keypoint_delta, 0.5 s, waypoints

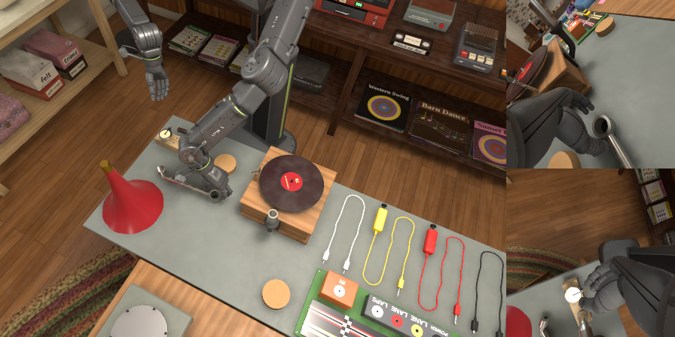R -315 817 779, 1 67 -74, -1 74 67, 19, tips 12 23 105, 18 55 106, 3 55 105, -10 55 102, -23 57 92. L -98 934 479, -16 99 7, -91 -17 37, 54, tips 13 -6 104, 20 -72 105, 5 -73 105, -8 -33 56, -18 -33 50. Base. Camera 989, 3 85 52, 100 -3 0

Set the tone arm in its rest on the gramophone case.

R500500500t500500500i500500500r500500500l500500500 L498528502504500497495499500t500500500i500500500m500500500r501500500l500500500 B500500500
